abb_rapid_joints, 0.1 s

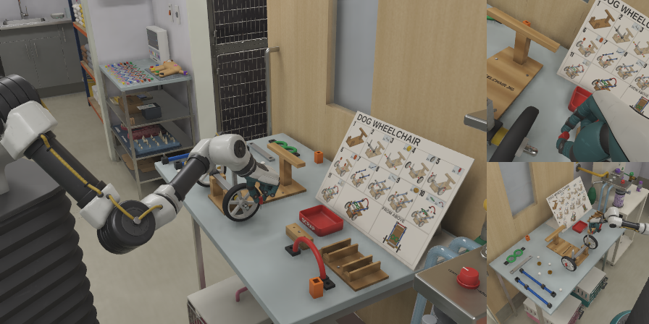R joints 8 38 98 23 -69 42, 496 -453 103, 11 16 -98, 85 -53 1, 1, tips 15 34 124, 16 56 126, 6 45 63, -10 42 56, -22 42 51. Torso joints 436. Base. Camera -450 -1059 734, 75 52 -42, 55 -83 -5
MoveAbsJ [8.4,37.8,97.9,23.3,-68.6,41.6], vmax, fine, tool0;
g_MoveTo 1.3;
Set_thumb [15.1,34.3,124.1];
Set_index [16.0,55.9,125.5];
Set_middle [6.3,45.2,62.6];
Set_ring [-9.9,42.0,55.8];
Set_little [-21.7,41.6,50.8];
Set_torso [435.8];
Set_base [0.0,0.0,0.0];

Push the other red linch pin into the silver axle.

MoveAbsJ [8.4,34.2,103.5,20.4,-74.3,42.1], vmax, fine, tool0;
g_MoveTo 0.0;
Set_thumb [16.9,48.1,119.6];
Set_index [18.4,42.2,120.5];
Set_middle [6.3,45.2,62.4];
Set_ring [-10.0,42.2,55.7];
Set_little [-21.3,41.6,50.6];
